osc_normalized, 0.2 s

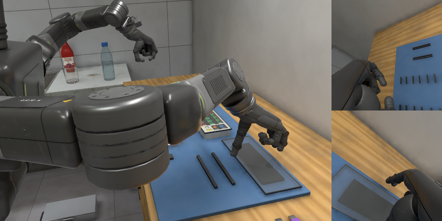R 645 -185 51, 0 0 -100, 100 0 0, 96, tips 15 -12 123, 23 104 125, 6 107 125, -10 40 66, -22 39 60. L 458 366 163, -1 1 -100, -88 -48 0, 11, tips 18 -28 106, 17 -66 108, 6 -43 74, -10 -40 66, -22 -39 60. Base. Camera 330 -665 407, 17 90 -41, 98 -21 -5

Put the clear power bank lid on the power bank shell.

[0.004, -0.005, -0.029, 0.000, 0.000, 0.000, -1.00, 0.000, 0.000, 0.000, 0.000, 0.000, 0.000, 0.000, 0.000, 0.000, 0.000, 0.000, 0.000, 0.000, 0.000, 0.000, 0.000, 0.000, 0.000, 0.000, 0.000, 0.000, 0.76, 0.000, 0.000, 0.000, 0.000, 0.000, 0.000, 0.000, 0.000, 0.000, 0.000, 0.000, 0.000, 0.000, 0.000, 0.000, 0.000, 0.000, 0.000]
